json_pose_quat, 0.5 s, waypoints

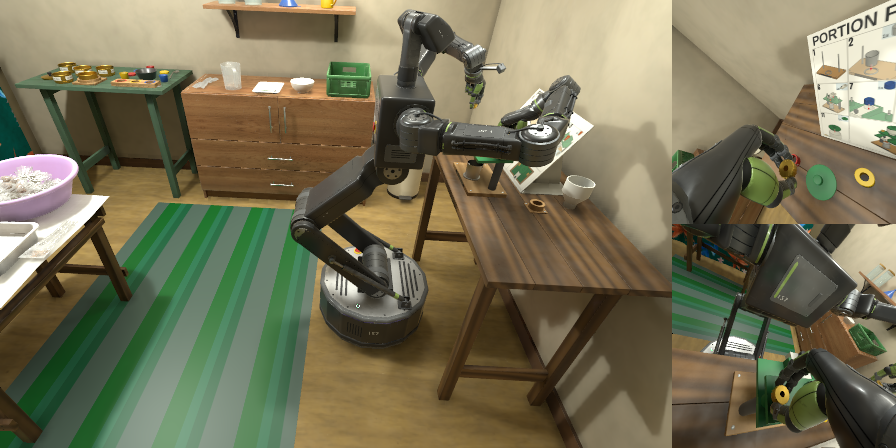R 372 -80 988, 0 -1 -100, -88 47 0, 19, tips 15 28 124, 23 63 125, 5 60 125, -10 43 56, -22 42 51. L 345 267 1009, 0 1 -100, -55 -84 -1, 19, tips 15 -30 124, 24 -65 126, 6 -63 125, -10 -43 56, -22 -42 51. Base. Camera -157 -1244 1476, -2 80 -60, 100 5 3
{"right": {"position": [0.372, -0.080, 0.988], "rotation": [0.001, 0.513, -0.859, 0.002], "gripper": 0.019, "thumb": [0.015, 0.028, 0.124], "index": [0.023, 0.063, 0.125], "middle": [0.005, 0.060, 0.125], "ring": [-0.010, 0.043, 0.056], "little": [-0.022, 0.042, 0.051]}, "left": {"position": [0.345, 0.267, 1.009], "rotation": [0.003, -0.958, 0.286, 0.000], "gripper": 0.019, "thumb": [0.015, -0.030, 0.124], "index": [0.024, -0.065, 0.126], "middle": [0.006, -0.063, 0.125], "ring": [-0.010, -0.043, 0.056], "little": [-0.022, -0.042, 0.051]}, "base": [0.000, 0.000, 0.000]}

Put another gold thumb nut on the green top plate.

{"right": {"position": [0.373, -0.082, 0.985], "rotation": [0.002, 0.513, -0.858, 0.003], "gripper": 0.004, "thumb": [0.016, 0.045, 0.120], "index": [0.022, 0.052, 0.122], "middle": [0.006, 0.054, 0.122], "little": [-0.021, 0.041, 0.052]}, "left": {"position": [0.360, 0.146, 1.020], "rotation": [-0.002, -0.992, 0.128, 0.006], "gripper": 0.004, "thumb": [0.017, -0.044, 0.120], "index": [0.023, -0.055, 0.123], "middle": [0.006, -0.057, 0.123], "little": [-0.021, -0.041, 0.051]}}
